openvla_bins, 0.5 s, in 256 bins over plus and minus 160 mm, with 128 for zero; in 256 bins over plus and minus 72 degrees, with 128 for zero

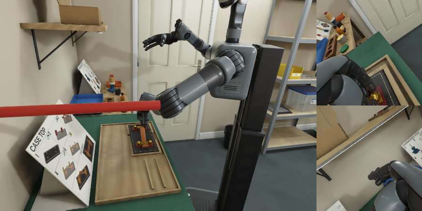R -30 -352 1131, -52 64 -56, -82 -20 53, 96, tips 17 -13 122, 29 106 123, 6 107 125, -18 107 121. L -82 112 1196, -3 93 36, 32 35 -88, 13, tips 17 -32 123, 25 -62 125, 6 -61 124, -13 -40 65. Base. Camera 1440, 5 -92 -38

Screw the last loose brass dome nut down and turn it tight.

128 128 128 128 128 128 255 128 128 128 128 128 128 128 128 128 128 128 128 128 127 128 131 60 101 34 128 128 128 128 128 128 128 127 128 128 128 129 128 128 128
